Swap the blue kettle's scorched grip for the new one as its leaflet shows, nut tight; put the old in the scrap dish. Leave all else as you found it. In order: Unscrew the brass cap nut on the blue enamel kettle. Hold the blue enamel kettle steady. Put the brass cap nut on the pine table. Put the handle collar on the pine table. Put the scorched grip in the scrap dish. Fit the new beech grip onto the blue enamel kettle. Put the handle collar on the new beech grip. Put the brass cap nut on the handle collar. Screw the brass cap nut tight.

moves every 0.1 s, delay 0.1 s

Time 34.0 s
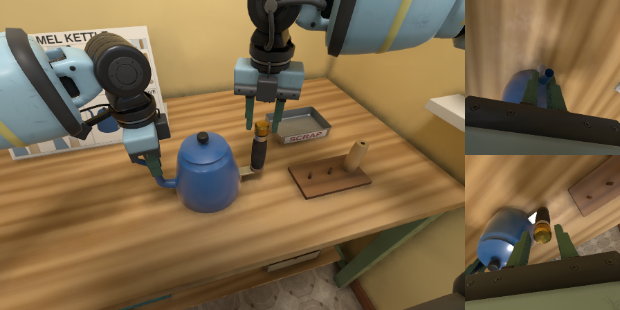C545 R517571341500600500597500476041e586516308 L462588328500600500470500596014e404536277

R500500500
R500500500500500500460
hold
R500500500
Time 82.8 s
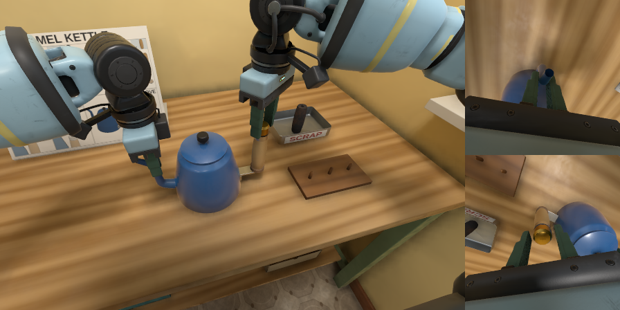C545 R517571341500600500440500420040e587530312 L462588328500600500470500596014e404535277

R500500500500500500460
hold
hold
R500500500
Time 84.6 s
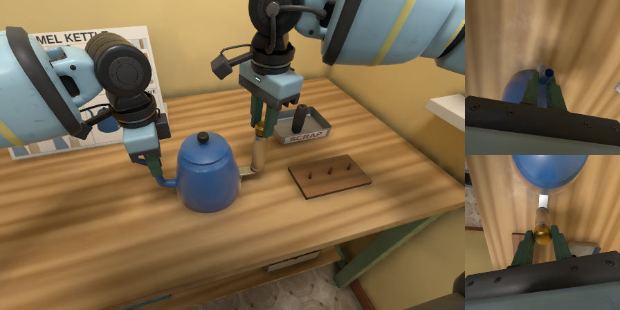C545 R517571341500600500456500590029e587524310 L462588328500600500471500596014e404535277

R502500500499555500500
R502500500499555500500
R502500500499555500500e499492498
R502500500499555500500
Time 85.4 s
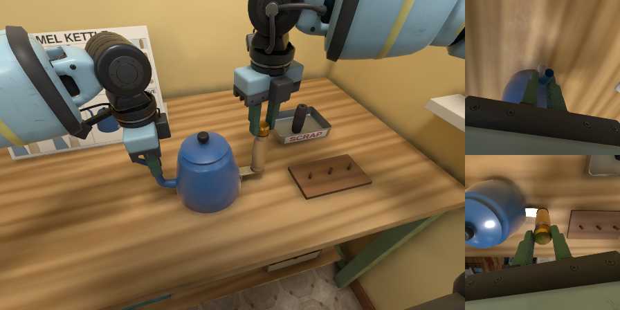C545 R517571341500600501593499538029e586519309 L462588328500600500471500596014e404535277

R501500499499554501500
R501500499499555501500e500492497
R501500500499555501500
R501500500499554501500
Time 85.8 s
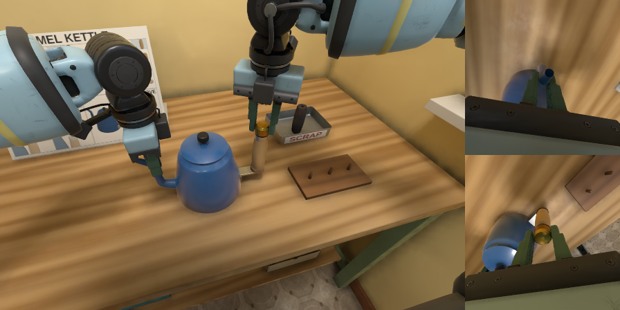C545 R517572341501600500591500458029e586515308 L462588328500600500471500596014e404535277

R501500500500555501500
R501500500500555500500e498490496
R501500500500555500500
R501500500500551500511
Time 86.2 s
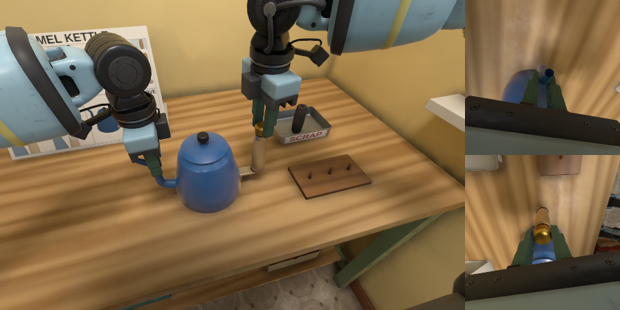C545 R517571341500600500532500405029e585512307 L462588328500600500471500596014e404535277

R501500501500532500500
R500500500
hold
R499500500500500500500
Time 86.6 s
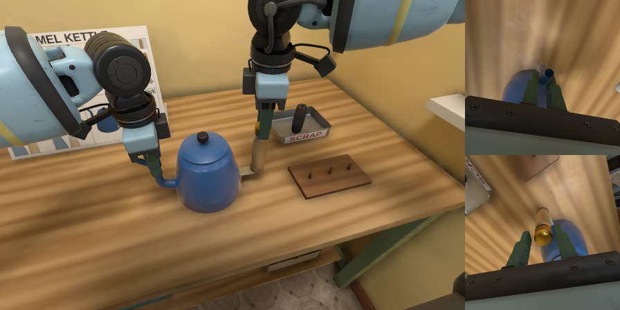C545 R517572341500600500494500400040e584510306 L462588328500600500470500596014e404535277

hold
hold
hold
R500500500500477500500e501501500
R500500500500454500500
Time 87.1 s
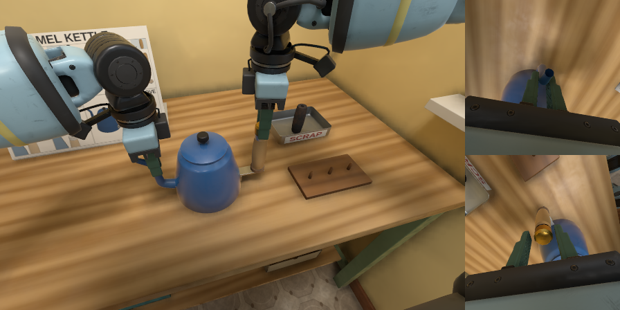C545 R517572341500600500494500400040e584510306 L462588328500600500470500596014e404535277

R500500500500446500500
R500500500500446500500
R500500499501446500500
R500500499501445500500e502506502
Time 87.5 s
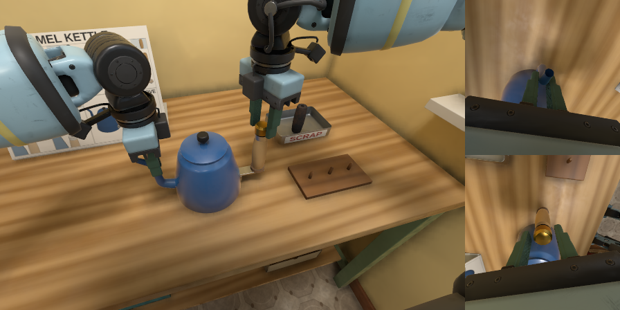C545 R517571341500600500563500422040e585513307 L462588328500600500470500596014e404535277

R500500500500445500500
R500500500500446500500
R500501500500446500500
R499500500500445500500e501506502
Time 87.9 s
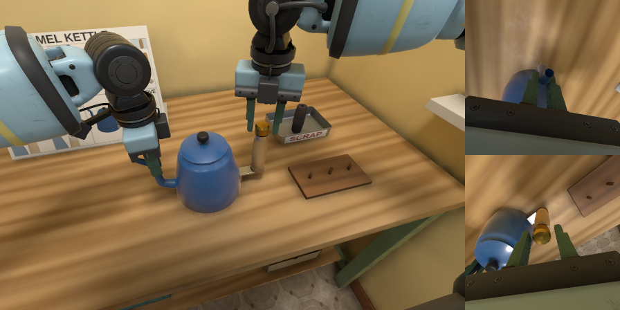C545 R517571341500600500600500492040e586517308 L462588328500600500470500596014e404535277

R499500500500445500500
R499500500500445500500
R500501500500446500500
R500500500501446500500e501504501
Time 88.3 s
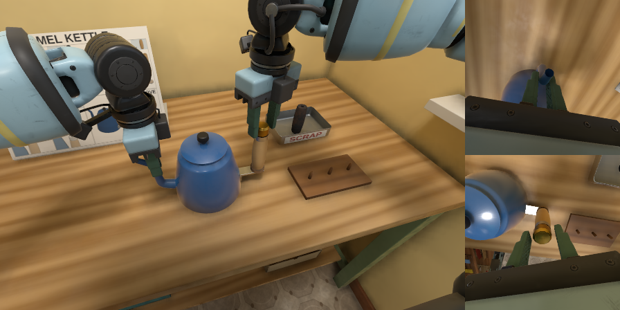C545 R517572341500600500574500567040e586520309 L462588328500600500470500596014e404535277

R500500499500445500500
R500499500500445500500
R500500500500446500500
R500501500500446500500e500504501
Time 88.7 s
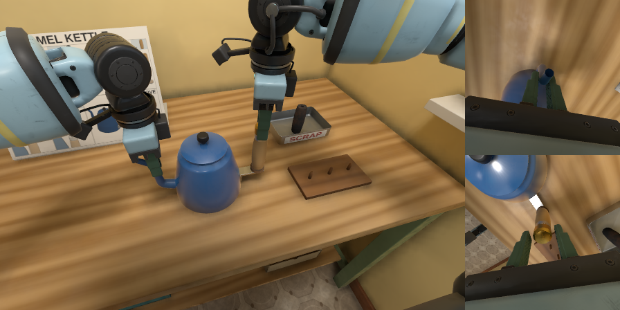C545 R517572341500600500502500600040e587523310 L462588328500600500470500596014e404535277

R500500500500445500500
R500500500500445500500
R500500500500445500500
R499500500501446500500
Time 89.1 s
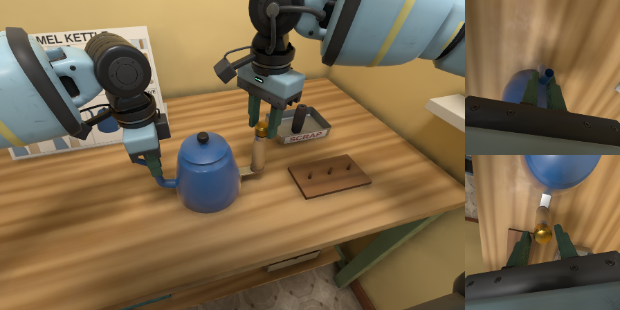C545 R517572341500600500429500570040e587525311 L462588328500600500470500596014e404535277

R499500500500446500500e501503500
R500500500500445500500
R500499500500445500500
R500500500500445500500
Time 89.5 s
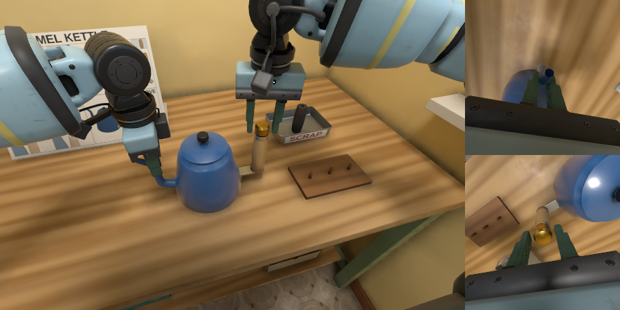C545 R517571341500600500400500496040e587527311 L462588328500600500470500596014e404535277

R500501500500446500500e499503501
R499501499500450500500
R499500499501468500500
R500500500500488500500
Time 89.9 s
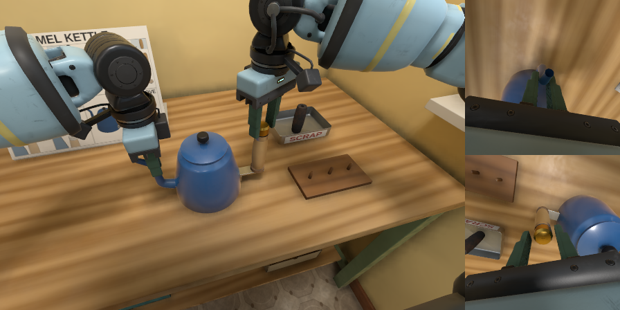C545 R517572341500600500433500426040e586529312 L462588328500600500470500596014e404535277

R500499501500498500500
R500500500500500500460
hold
R500500500
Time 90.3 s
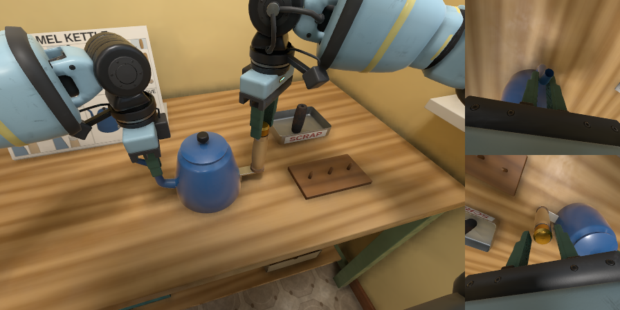C545 R517572341500600500441500419035e586530312 L462588328500600500470500596014e404535277

hold
hold
hold
R500500500500523500500
R500500500500546500500
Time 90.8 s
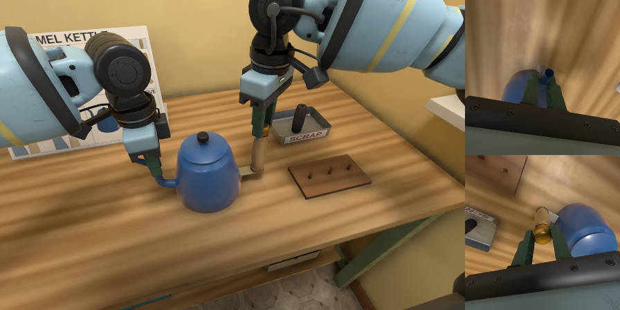C545 R517572341500600500438500422029e586530312 L462588328500600500470500596014e404535277

R500500500500554500500e501492498
R500500500500554500500
R500500500500555500500
R500500500499555500500
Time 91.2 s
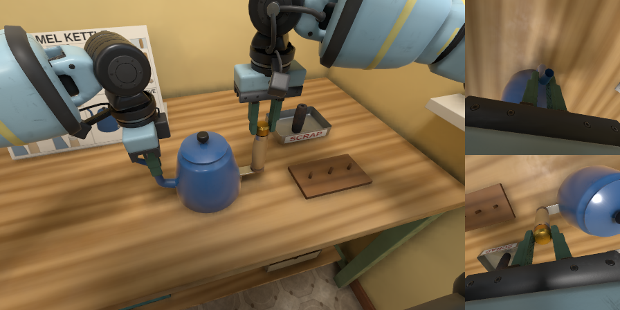C545 R517571341500600500401500490029e587527311 L462588328500600500470500596014e404535277

R501500501499554500500
R501500501500554500500e502494498
R501500500500555500500
R501500500500555500500
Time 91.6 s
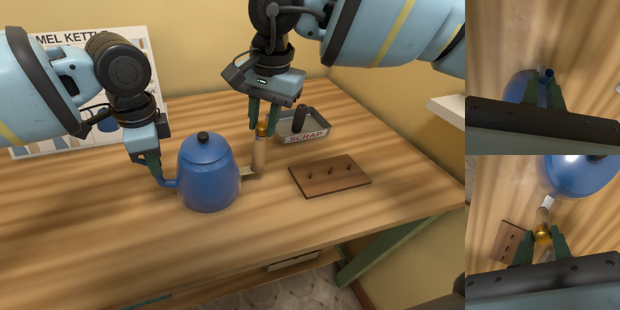C545 R517572341500600500424500565029e587526311 L462588328500600500470500595014e404535277

R501500500500555500500e500492498
R501500500499555500500
R501500500499555500500
R501500500500555500500
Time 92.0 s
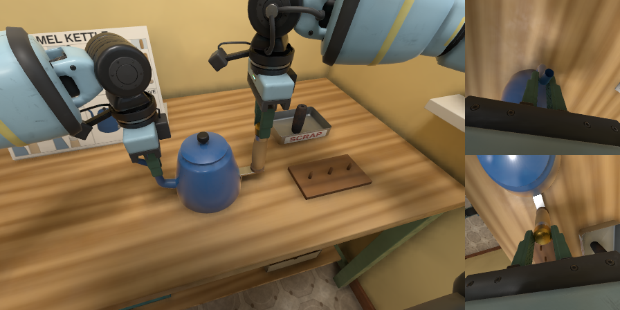C545 R517572341500600500496500600029e587523310 L462588328500600500470500596014e404535277

R501500500500555500500e500493498
R501500500499555500500
R501500500499554500500
R501500500500554501500e501492497
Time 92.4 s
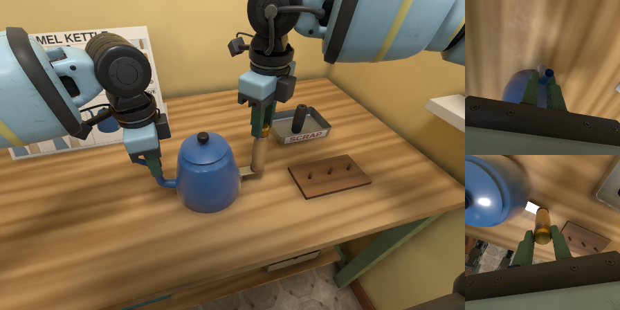C545 R517572341500600500570500571029e586521310 L462588328500600500470500596014e404535277

R501500500500555501500
R501500500499555500500
R501500500499555501500
R501500500500555501500e500491497
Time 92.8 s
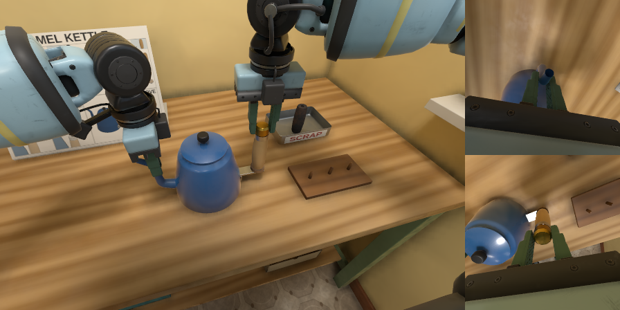C545 R517572341500600500600500498029e586518308 L462588328500600500470500596014e404535277

R501500500500555500500
R501500500500555500500
R501500500500554501500e499490496
R501500500500554501500
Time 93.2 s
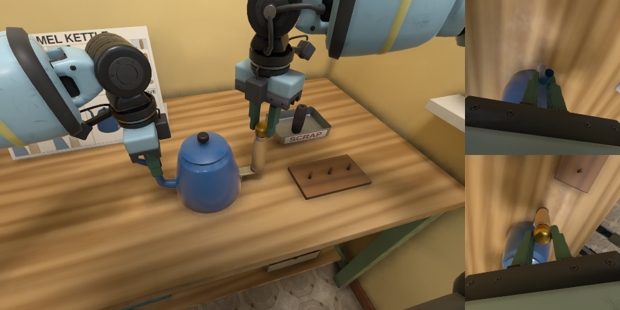C545 R517572341501600500567500426029e585514307 L462588328500600500470500596014e404535277

R501500500500555500500
R501500500500552500511
R501500501500532500500
R500500501500512500500
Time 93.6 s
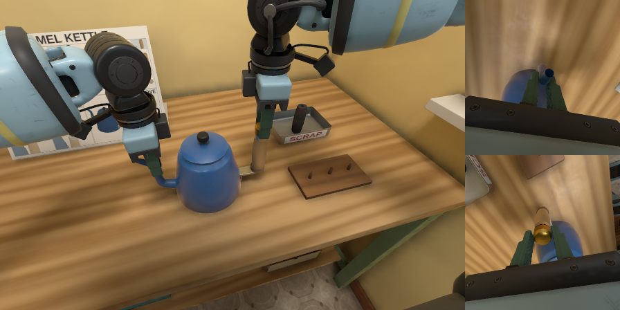C545 R517572341500600500498500400039e585510306 L462588328500600500470500596014e404535277

hold
hold
R500500499
hold
hold
